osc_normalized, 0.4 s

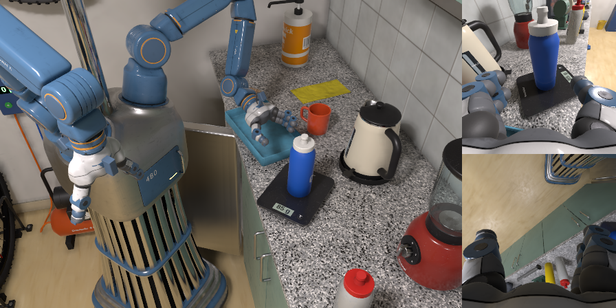R 359 -299 1263, 0 0 -100, 0 100 0, 115, tips 0 -72 116, 15 70 117, -15 70 117. L 435 259 1063, 91 -31 -27, -33 -94 -3, 88, tips 0 56 116, 15 -54 117, -15 -54 117. Camera 878 -595 1826, -44 61 -66, 83 56 -3

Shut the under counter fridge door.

[0.000, 0.000, 0.000, 0.000, 0.000, 0.000, -1.00, 0.000, 0.000, 0.000, 0.000, 0.000, 0.000, 0.000, 0.000, 0.000, -0.050, 0.068, 0.000, 0.015, 0.039, 0.001, -0.54, 0.000, 0.000, 0.000, 0.000, 0.000, 0.000, 0.000, 0.000, 0.000]
